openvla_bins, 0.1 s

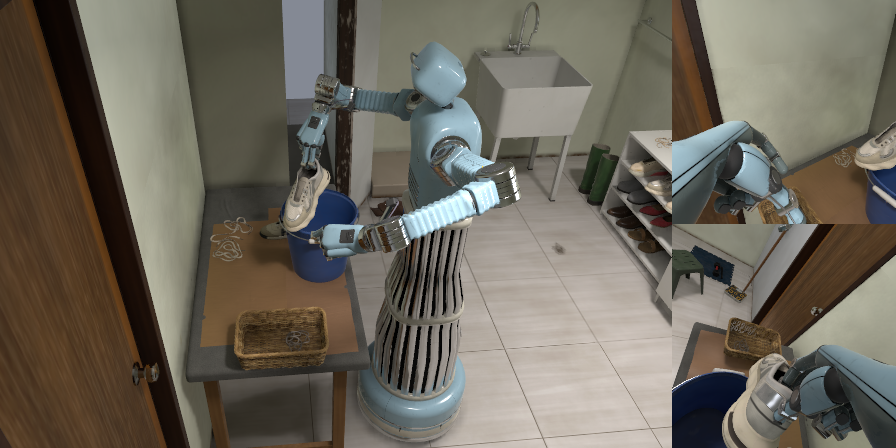R -68 -217 1921, 10 57 82, -45 76 -47, 5, tips 16 85 124, 24 106 128, 7 107 128, -10 65 58, -22 62 51. L 3 50 1483, 17 30 94, 98 8 -20, 30, tips 17 -51 128, 16 -127 127, 7 -69 82, -9 -63 71, -21 -61 63. Camera 1477, 1 -79 -61

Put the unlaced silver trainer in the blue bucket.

131 119 140 130 118 120 0 128 128 128 128 128 128 128 128 128 128 128 128 128 128 128 128 128 128 128 128 128 72 128 128 128 128 128 128 128 128 128 128 128 128 128 128 128
